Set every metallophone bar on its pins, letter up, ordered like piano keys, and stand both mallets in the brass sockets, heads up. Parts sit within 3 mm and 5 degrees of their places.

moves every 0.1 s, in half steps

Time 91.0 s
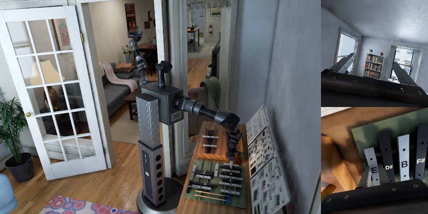C524 R623809625500600500470500405021e603689590 L432554812498467406400503501110e437638838

R497426501
R494402504
R482398516
R461420544
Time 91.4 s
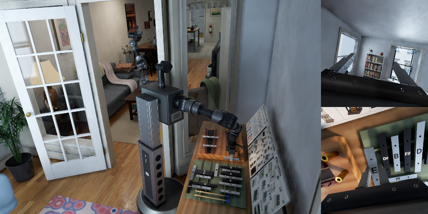C524 R623791627501600501470501405021e596683583 L432554812498467406400503501110e437638838

R442450571499498502500
R432480588499496502500
R426494596499494502500
R424502597
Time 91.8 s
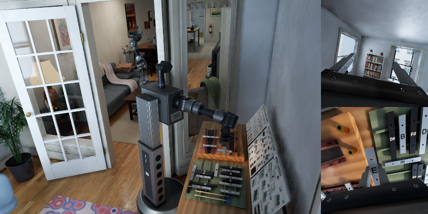C524 R611785643500600500472500404021e601684588 L432554812498467406400503501110e437638838

R424502595500496500500e585530608
R422502596
R426506592500496500500
R431520585
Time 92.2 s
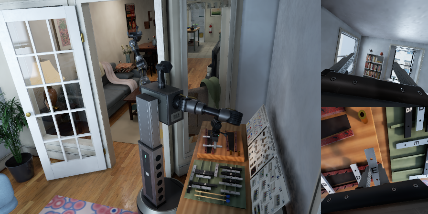C524 R596785662500600500474500403021e616691609 L432554812498467406400503501110e437638838

R444532571500496500500
R463544543
R481542518
R493528501
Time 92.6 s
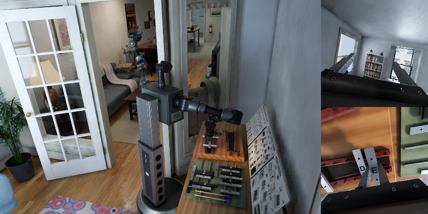C524 R589792672500600500476500403021e622700626 L432554813498467406400503501110e437638838

hold
hold
hold
R497500501
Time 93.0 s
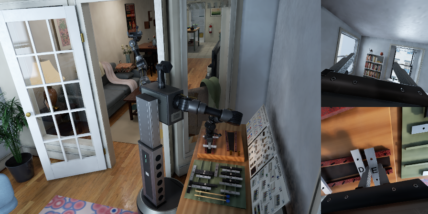C524 R589793672500600500476500403021e622700626 L432554812498467406400503501110e437638838

hold
R498502499
R498506499
R497512501500502500500
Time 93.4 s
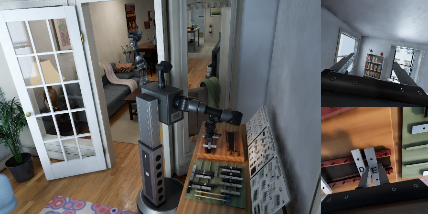C524 R589794672500600500476500403021e622701626 L432554812498467406400503501110e437638838

R497514503
R497514501
R496512498
R498514499
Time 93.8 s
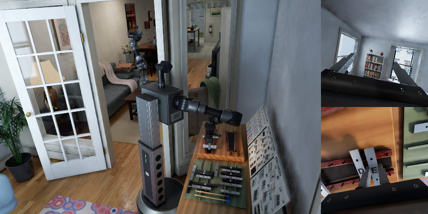C524 R589796672500600500475500403021e621702626 L432554812498467406400503501110e437638838

R498514499501500498500
R498514499
R498510499
hold
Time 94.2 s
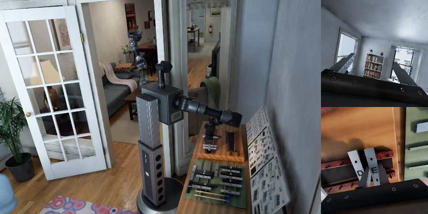C524 R589798672501600500475500403021e621704626 L432554812498467406400503501110e437638838

R498500499
hold
hold
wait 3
R497502501500500500510
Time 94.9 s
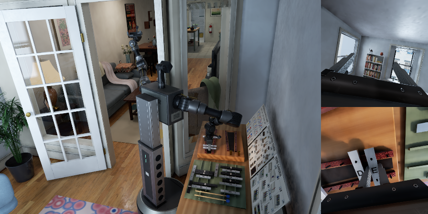C524 R589798672501600500475500403021e621704626 L432554812498467406400503501110e437638838

R497502501500500500507
hold
hold
R497498497
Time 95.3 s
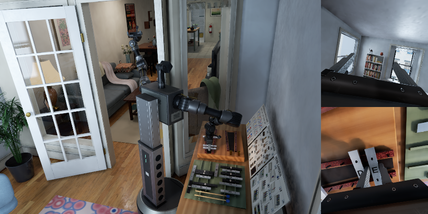C524 R589798673501600500475500403028e621704626 L432554812498467406400503501110e437638838

R497472497
R498444495
R513434475
R529444445
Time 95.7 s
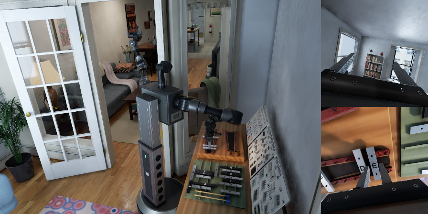C524 R590789671501600501475501403028e621698624 L432554813498467406400503501110e437638838

R544470417500502500500 L496504494
R551492400500504500500
R557506392
R558508395500504500500
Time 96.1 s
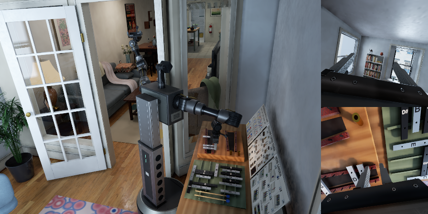C524 R600786653501600500474500404028e609689598 L432554812498467406400503501110e437638839

R557508396
R557506396500502500500
R557506396500502500500
R557510396
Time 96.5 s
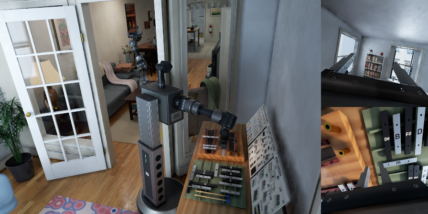C524 R611787633500600500472500404028e594682582 L432554813498467406400503501110e437638838

R551528405500502500500
R545548419500502500500
R527564449
R512568479
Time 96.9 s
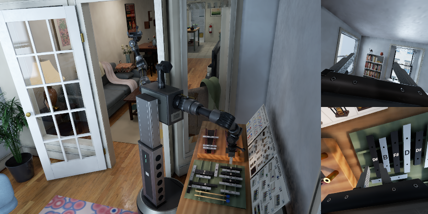C524 R620795617499600500470500405028e592681580 L432554812498467406400503501110e437638838

R500548496
R497522501
hold
hold
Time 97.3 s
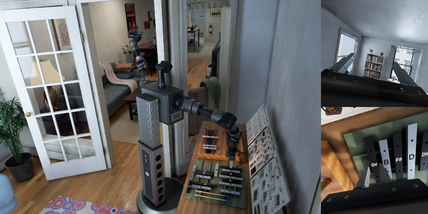C524 R621801616500600500470500405028e595683582 L433554812498467406400503501110e437638839

hold
R497514501
R497526501
R497532501
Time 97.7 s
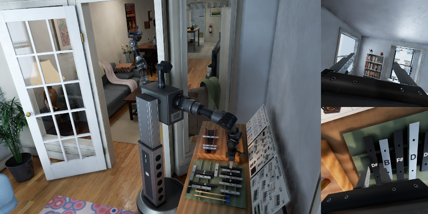C524 R620803616500600500470500404028e596684583 L432554812498467406400503501110e437638839

R499526497
R498522499
R496518498
R496516498
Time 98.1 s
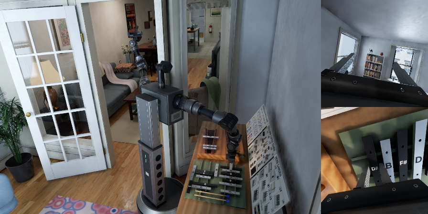C524 R620807616500600500470500405028e598686585 L432554812498467406400503501110e437638838

R498512499
R497508501
R498504499
hold
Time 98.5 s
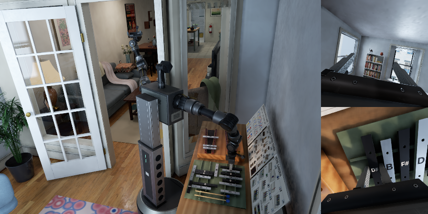C524 R621809616500600500470500405028e599687586 L432554812498467406400503501110e437638838

R498502499501500498484
hold
R496502498
hold
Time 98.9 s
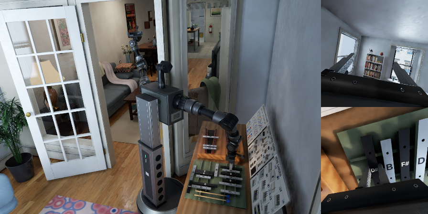C524 R621809616500600500470501405021e599687586 L432554812498467406400503501110e437638839

R496496498
R496470498
R498436499
R499406502
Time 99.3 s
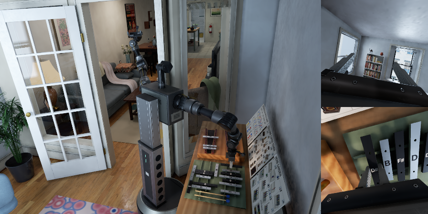C524 R621801616501600501470501405021e596684583 L433554812498467406400503501110e437638839

R501396512e471484476 Le507506503
R509412543
R519440579
R526472604
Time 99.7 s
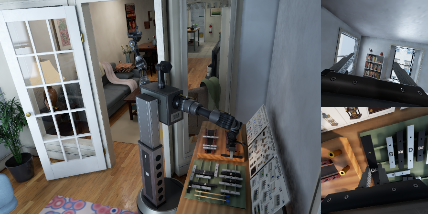C524 R623785627501600501470501405021e592681580 L432554812498467406400503501110e437639839

R531490617499498502500
R531500617
R529500616500498500500
R527500615
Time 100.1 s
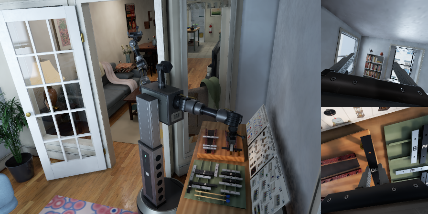C524 R630785650500600500471500404021e607686595 L433554812498467406400503501110e437639839

R528500618500498500500e580516624
R529500616e571516626
R532498615499496497500e562512626
R528500613
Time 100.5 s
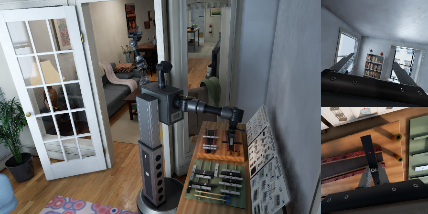C524 R636785673500600500473500404021e619689615 L433554812498467406400503501110e437638839

R527500615
R525500614
R527500615500498500500
R528500613
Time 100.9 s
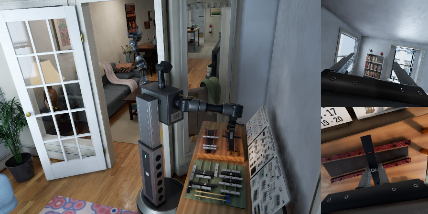C524 R643785696500600500474500403021e626691637 L432554812498467406400503501110e437639838

R529500616
R528500613501498498500
R526500613
R523510605501498498500
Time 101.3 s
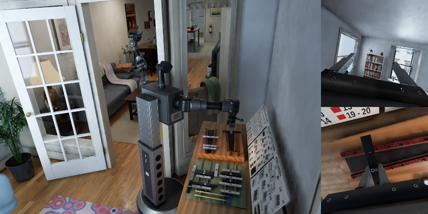C524 R649785719500600500475500403021e628692661 L432554812498467406400503501110e437639838

R519524590
R511540558
R504544526
R499532502
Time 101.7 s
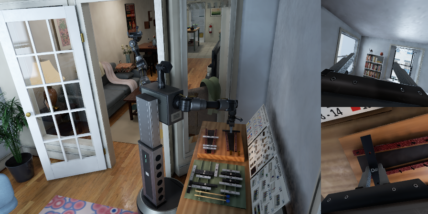C524 R652792730500600500475500403021e624697678 L432554813498467406400503501110e437639838

R496512494
R494502493
hold
R495500498499500502500
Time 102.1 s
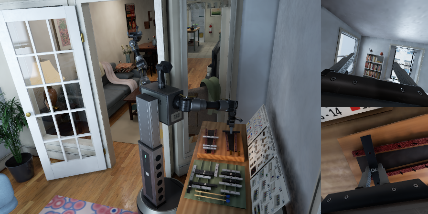C524 R652793730501600500475500403021e624698678 L432554812498467406400503501110e437639838

hold
hold
R494500493
hold
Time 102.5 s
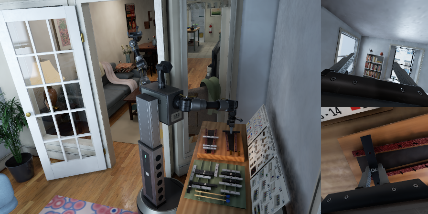C524 R652793730500600500475500403021e624698679 L432554813498467406400503501110e437639838

hold
R493504497
R493508497
R494512495
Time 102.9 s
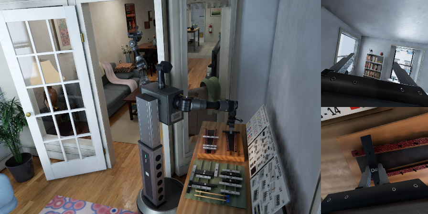C524 R652794730500600500475500403021e624698679 L432554813498467406400503501110e437639838

R494512495
R494512495
R494512495
R494512495
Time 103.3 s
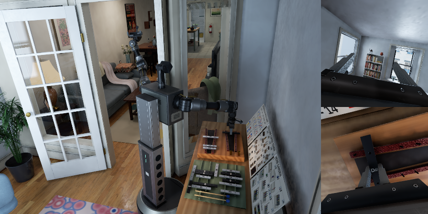C524 R652796729500600500475500403021e623700679 L432554812498467406400503501110e437639838

R493512497
R493512497
hold
hold
hold
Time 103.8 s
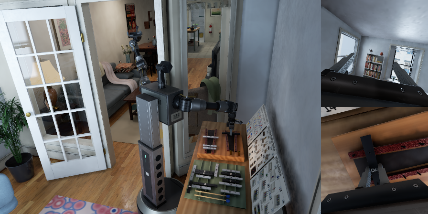C524 R652798730500600500475500403021e623701680 L432554812498467406400503501110e437639838

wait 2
R495502496500500500510
R495502496500500500507
hold
R494502495
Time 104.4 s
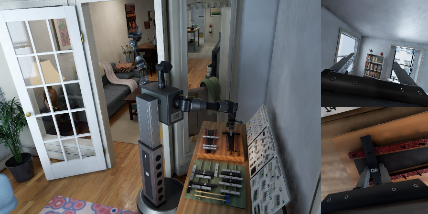C524 R652798730500600500475500403028e623701679 L432554812498467406400503501110e437639838

R494484495
R495452496e499470522
R491432481
R483434449
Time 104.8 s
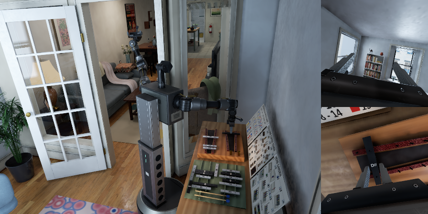C524 R651789728500600500476500403028e625695677 L432554813498467406400503501110e437638839

R473458413
R469480392
R467498382500502500500
R467504378
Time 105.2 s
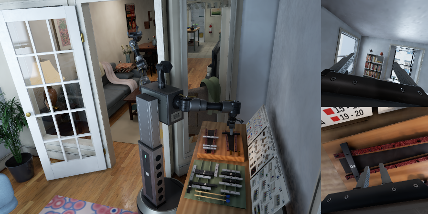C524 R646785707501600500475500403028e628692654 L433554812498467406400503501110e437638839

R464504379
R463504383
R464504381499502502500
R466504380
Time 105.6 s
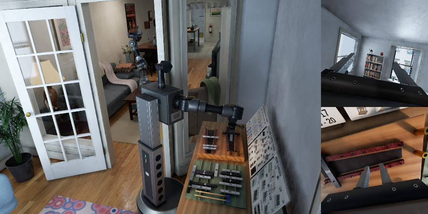C524 R639786684501600500474500403028e625691630 L432554813498467406400503501110e437638839

R466504380500502500500
R465504382
R464504381500502500500
R465504382
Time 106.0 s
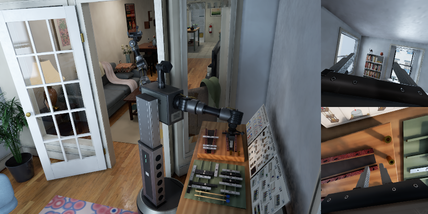C524 R632786660501600500473501404028e616689608 L432554812498467406400503501110e437638839

R467504382500502500500
R466506380
R464506379500502500500
R465504382
